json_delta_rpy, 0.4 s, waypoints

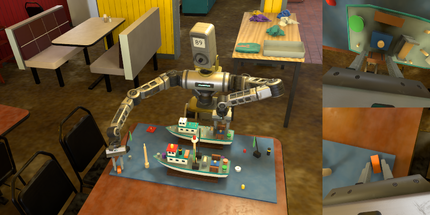R 644 -405 26, 45 22 -86, 43 -90 -1, 29. L 257 131 106, -17 0 -99, 0 -100 0, 60. Base. Camera 1723 229 1212, -80 -26 -55, -27 96 -6

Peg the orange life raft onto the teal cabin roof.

{"right": {"position": {"x": -0.5, "y": 0.5, "z": 10.6}, "grip": 0.00}, "left": {"position": {"x": 2.0, "y": -0.1, "z": 10.0}}, "base": {"forward": -0.1, "left": 0.0, "turn_left": 0.0}}
